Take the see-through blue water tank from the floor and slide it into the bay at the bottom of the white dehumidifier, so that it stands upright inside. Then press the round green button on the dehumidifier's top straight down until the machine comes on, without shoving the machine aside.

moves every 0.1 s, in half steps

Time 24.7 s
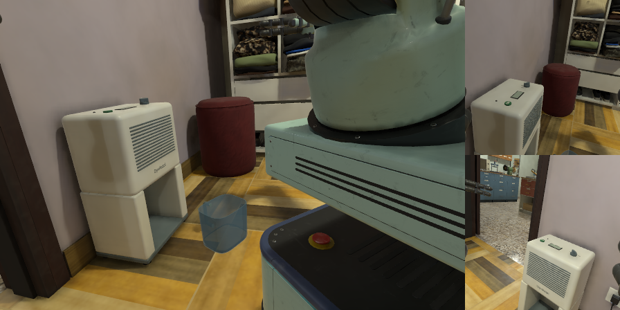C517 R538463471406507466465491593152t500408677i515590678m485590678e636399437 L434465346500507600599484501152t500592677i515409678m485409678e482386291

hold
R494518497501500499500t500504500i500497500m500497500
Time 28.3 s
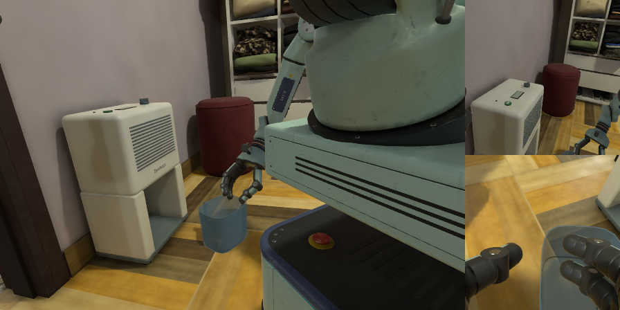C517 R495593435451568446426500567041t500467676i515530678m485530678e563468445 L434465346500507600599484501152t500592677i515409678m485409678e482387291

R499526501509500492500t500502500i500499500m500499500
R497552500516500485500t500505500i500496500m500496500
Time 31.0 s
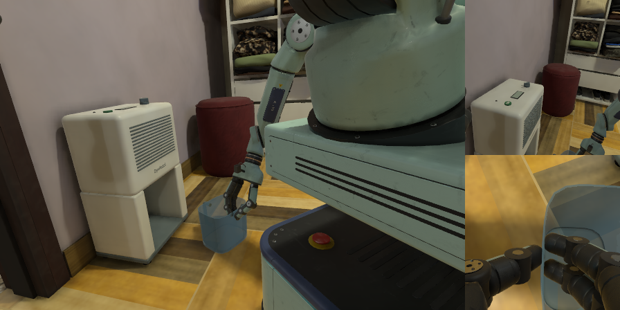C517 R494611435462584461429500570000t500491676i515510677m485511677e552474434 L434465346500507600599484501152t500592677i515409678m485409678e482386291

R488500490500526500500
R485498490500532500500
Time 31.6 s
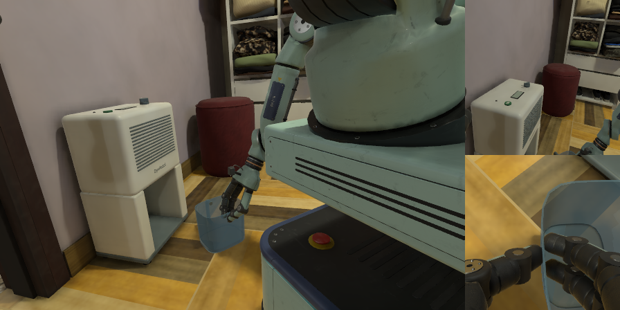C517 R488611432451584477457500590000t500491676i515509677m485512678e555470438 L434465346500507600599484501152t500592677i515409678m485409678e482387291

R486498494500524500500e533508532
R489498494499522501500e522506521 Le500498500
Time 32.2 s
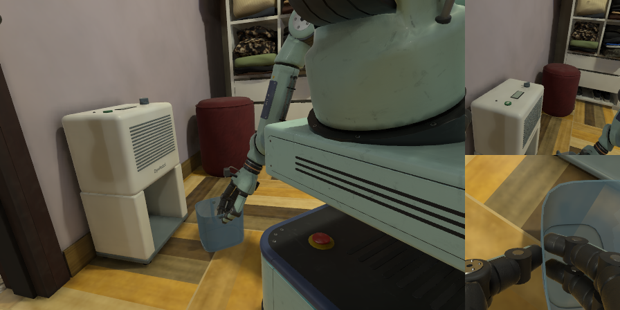C517 R484610431447584488477500597000t500491676i515509677m485512678e554469437 L434465346500507600599484501152t500592677i515409678m485409678e482386291

R480498496500530500500
R476498498500538500500
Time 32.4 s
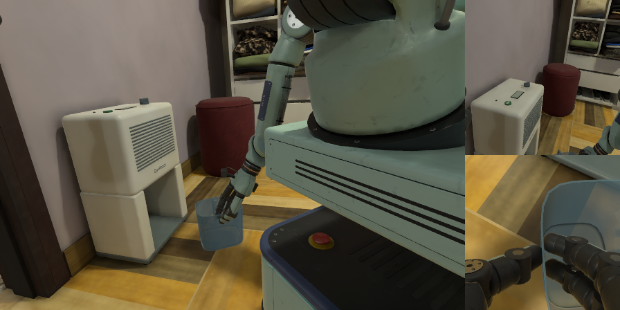C517 R482611430447584494488500599000t500491676i515509677m485512678e548468429 L434465346500507600599484501152t500592677i515409678m485409678e482387291

R475498499500540500500
R473500500501542501500
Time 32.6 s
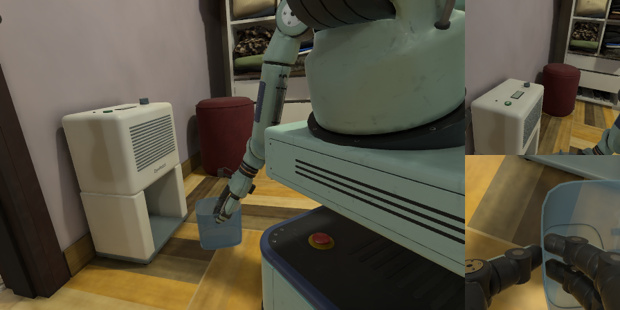C517 R480610431446584501502500600000t500491676i515509677m485512678e542467421 L434465346500507600599484501152t500592677i515409678m485409678e482387291

R473500500501542501500
R474498502500540500500
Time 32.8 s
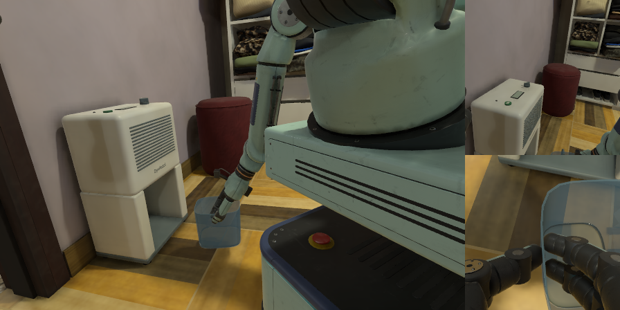C517 R477611431447584509517500599000t500491676i515509677m485512678e537467412 L434465346500507600599484501152t500592677i515409678m485409678e482387291

R476498503500540500500t500518491i500487494m500481491e460506404
R474498505501542501500e457516387
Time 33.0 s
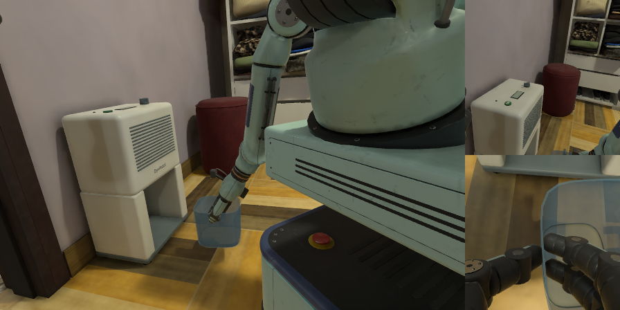C517 R475610432449584516530500595000t500491676i515509677m485512678e534468404 L434465346500507600599484501152t500592677i515409678m485409678e482387291

R473498503501542501500e463524387
R474500508500542500500e474526399
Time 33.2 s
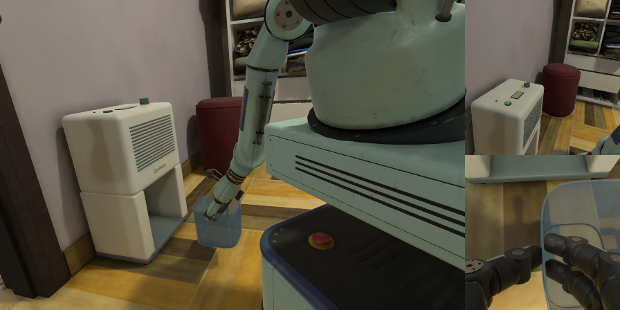C517 R472611433452584524544500590000t500491676i515509677m485512678e530470393 L434465346500507600599484501152t500592677i515409678m485409678e481386291

R476500509500540500500e482530405 Le503502500
R477498510501540501500e486536409
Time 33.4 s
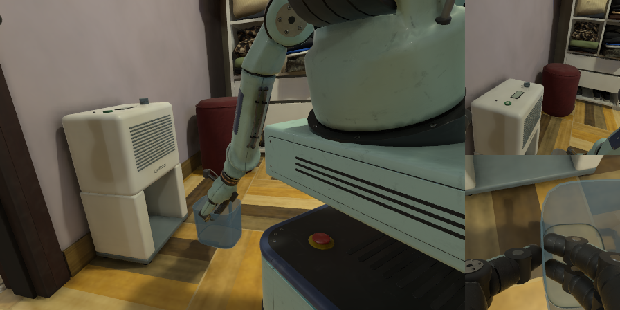C517 R470611434456584530556500583000t500491676i515509677m485512678e528473384 L434465346500507600599484501152t500592677i515409678m485409678e482387291

R477498510501540501500e492538420
R476498512501540501500e497536440
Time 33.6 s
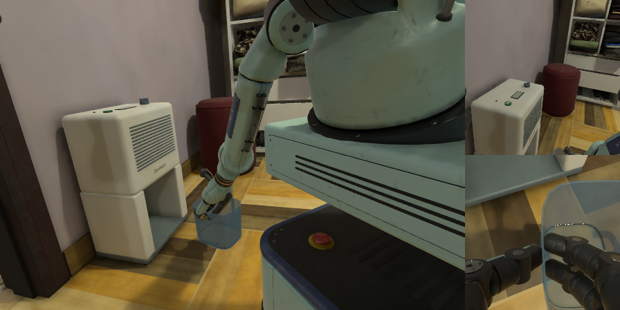C517 R467611436460584536567500574000t500491676i515509677m485512678e527476376 L434465346500507600599484501152t500592677i515409678m485409678e481386291

R478498515501540501500
R480498516501540501500
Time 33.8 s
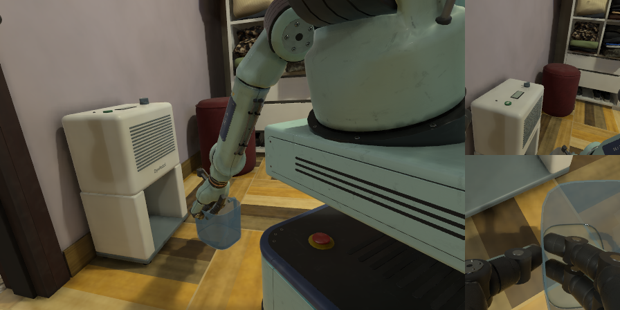C517 R465611437465584542577500564000t500491676i515509677m485512678e527479373 L434465346500507600599484501152t500592677i515409678m485409678e482387291

R480500516500540500500
R482500516500538500500
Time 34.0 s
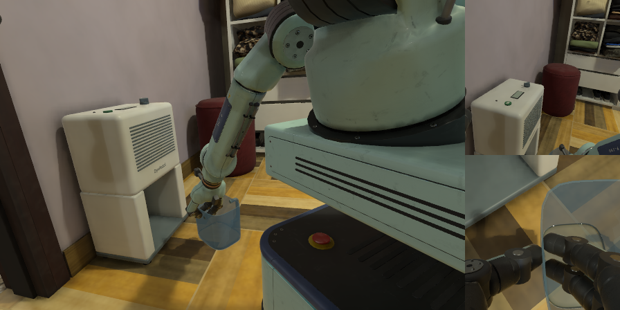C517 R463611439472584546585500553000t500491676i515509677m485512678e527482373 L434465346500507600599484501152t500592677i515409678m485409678e482387291

R487498515501530501500
R493498510501520501500
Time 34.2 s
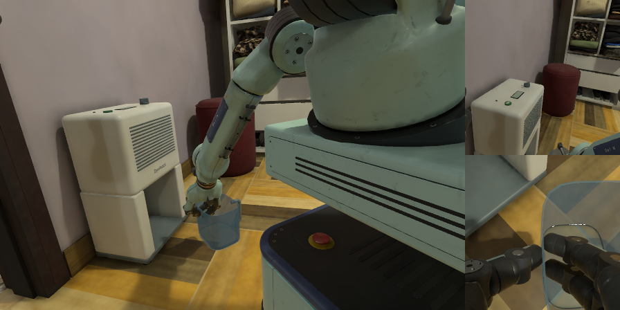C517 R462611441476584549590500544000t500491676i515509677m485512678e528485375 L434465346500507600599484501152t500592677i515409678m485409678e482387291

R497498506500510500500
R499498501
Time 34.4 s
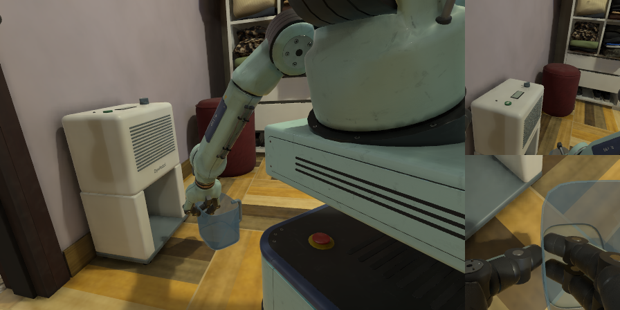C517 R462611441478584549591499542000t500491676i515509677m485512678e528486376 L434465346500507600599484501152t500592677i515409678m485409678e482387291

hold
hold
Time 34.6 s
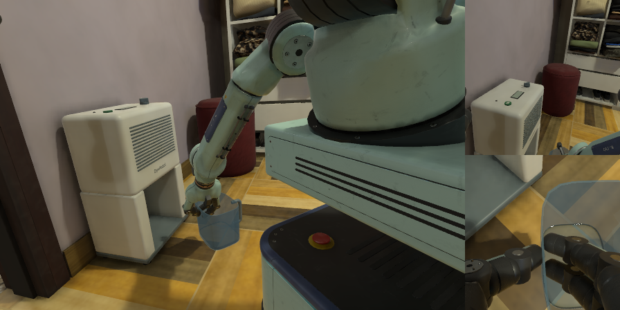C517 R462611441478584549591499542000t500491676i515509677m485512678e528486376 L434465346500507600599484501152t500592677i515409678m485409678e482387291

hold
hold
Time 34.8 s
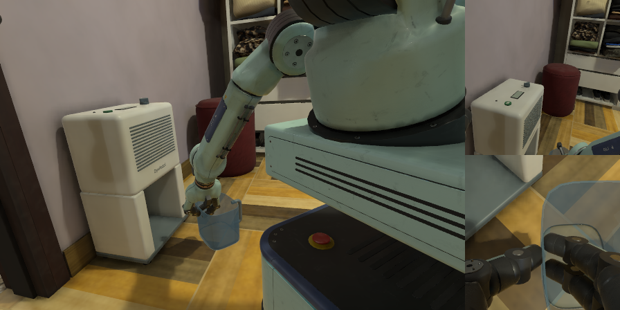C517 R462611441478584549591499542000t500491676i515509677m485512678e528486376 L434465346500507600599484501152t500592677i515409678m485409678e482387291

hold
R499498499
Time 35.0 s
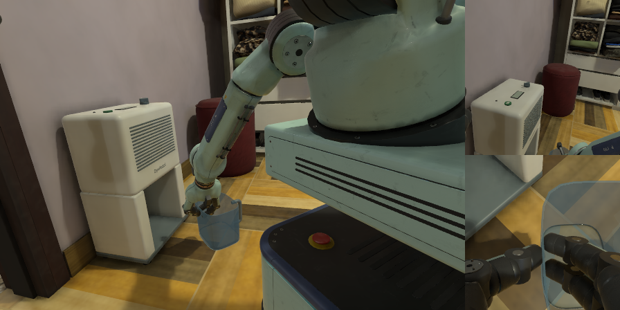C517 R462610441478584549591499542000t500491676i515509677m485512678e528486376 L434465346500507600599484501152t500592677i515409678m485409678e482387291

hold
hold
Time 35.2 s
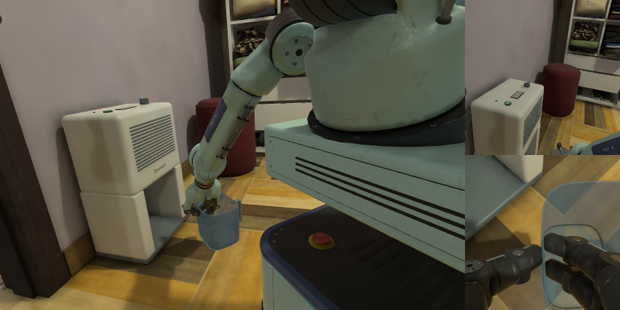C517 R462610441478584549591499542000t500491676i515509677m485512678e528486376 L434465346500507600599484501152t500592677i515409678m485409678e482387291

hold
R500498497t500512495i500492497m500487495
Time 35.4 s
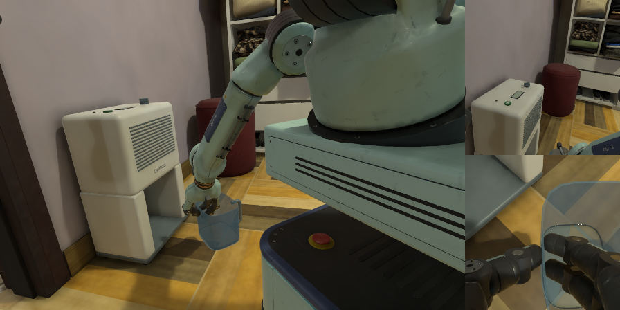C517 R462610441478584549591499542000t500491676i515509677m485512678e528486376 L434465346500507600599484501152t500592677i515409678m485409678e482387291

Rt500503499i500498499m500497499
R500498497t500499500i500501500m500501500e500496500
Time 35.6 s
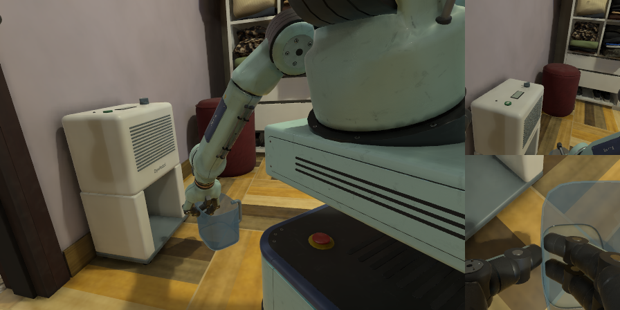C517 R462610441478584549591499542000t500490676i515510678m485512678e528486375 L434465346500507600599484501152t500592677i515409678m485409678e482387291

R501494499e500488506
R500468500t500500499i500501499m500500499e497462508
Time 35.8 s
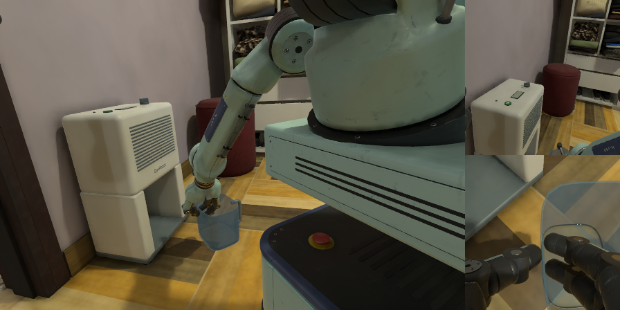C517 R462609440478584549591500542001t500488677i515511678m485513678e528485376 L434465346500507600599484501152t500592677i515409678m485409678e482387291

R501442504t500500499m500500499
R507432507500492500500t500497499i500504500m500504500
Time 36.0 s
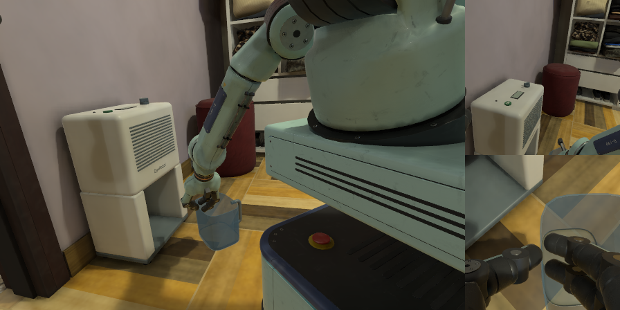C517 R462602441477584549591500542001t500489676i515511677m485513678e527478376 L434465346500507600599484501152t500592677i515409678m485409678e482387291

R518442511500480500500t500491500i500508501m500508500
R526466517500470500500t500488501i500511501m500510501
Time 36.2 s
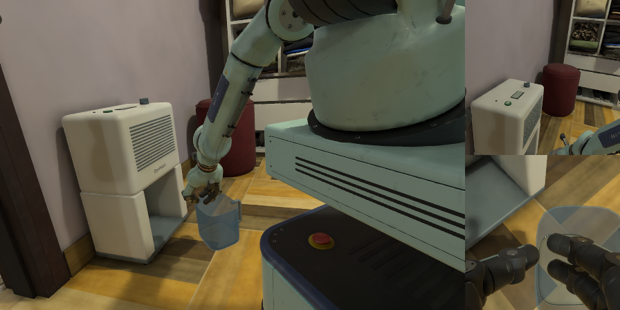C517 R464597442473584547586500550011t500483676i515515678m485518678e527471375 L434465346500507600599484501152t500592677i515409678m485409678e482387291

R529488519500464500500t500487501i500512501m500511500
R532500520500462500500t500488500i500513500m500511500
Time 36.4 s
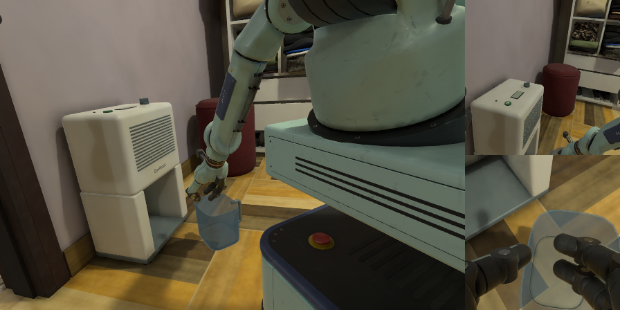C517 R467596444467584543579500562026t500475677i515523678m485524678e527467375 L434465346500507600599484501152t500592677i515409678m485409678e482387291

R530500518500462500500t500489500i500512500m500511500
R532500520500462500500t500492500m500507500e501498513
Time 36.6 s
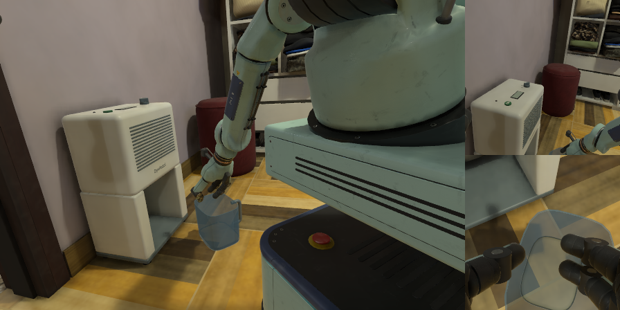C517 R470596446461584538570500572039t500469676i515530678m485531678e527467375 L434465346500507600599484501152t500592677i515409678m485409678e482387291

R532500520500462500500e502498523
R532500522500462500500e502504526
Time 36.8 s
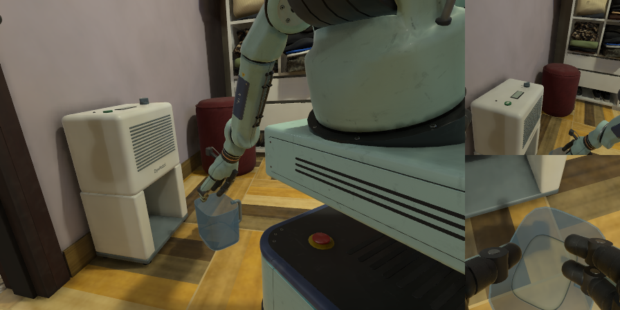C517 R473596448456584533559500581044t500466677i515532678m485533678e527467377 L434465346500507600599484501152t500592677i515409678m485409678e482387291

R530500521500462500500
R532502520499462499500
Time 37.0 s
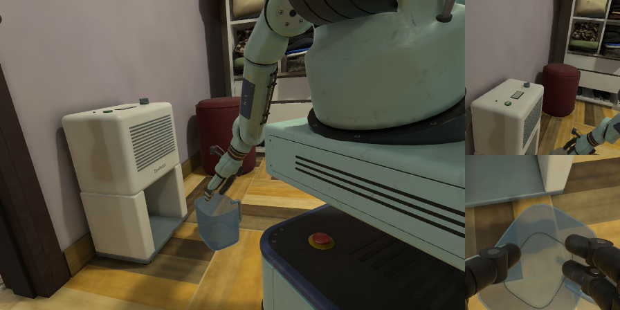C517 R477596450452584526547499588045t500466677i515533678m485533678e528467379 L434465346500507600599484501152t500592677i515409678m485409678e481386291

R529502519497462500500
R530500521499462501500
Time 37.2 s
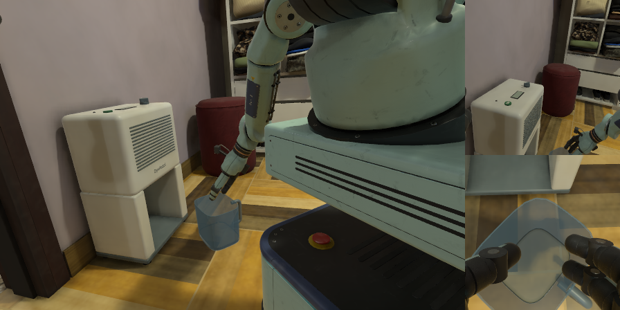C517 R479596451449584519535500594045t500466677i515533678m485533678e528468384 L434465346500507600599484501152t500592677i515409678m485409678e481386291

R530500521499462501500
R530500521500462500500
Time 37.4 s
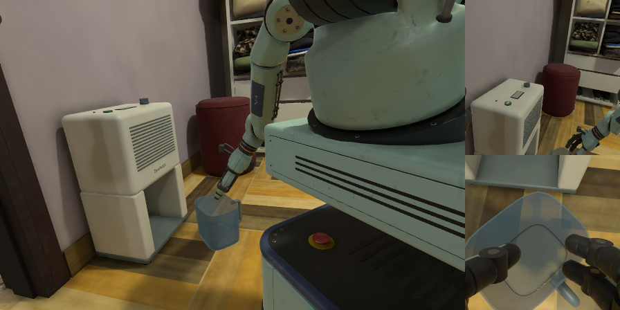C517 R483596453447584512521500598045t500466677i515533678m485533678e529468389 L434465346500507600599484501152t500592677i515409678m485409678e481386291

R529500522500462500500
R529500519500462500500
